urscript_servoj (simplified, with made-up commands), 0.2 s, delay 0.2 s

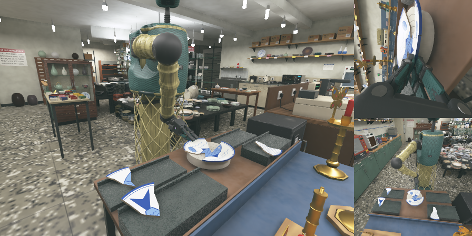R joints 88 18 15 132 -19 103 -113, 516 -153 844, 91 14 -38, -39 6 -92, 6. Torso joints 800. Base. Camera 1130 -772 1213, -75 61 -28, 63 78 2
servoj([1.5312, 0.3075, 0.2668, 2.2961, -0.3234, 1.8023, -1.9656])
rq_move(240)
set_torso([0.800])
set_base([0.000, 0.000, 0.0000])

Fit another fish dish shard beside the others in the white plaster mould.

servoj([1.5324, 0.3071, 0.2673, 2.2969, -0.3224, 1.8018, -1.9653])
rq_move(210)
set_base([0.000, 0.000, 0.0001])
